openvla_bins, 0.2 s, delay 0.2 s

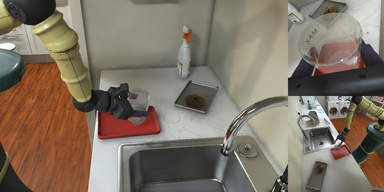R -16 32 906, 72 9 69, 45 70 -56, 77. Camera 647, 0 -84 -55

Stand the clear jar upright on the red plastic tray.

116 126 141 112 127 114 154
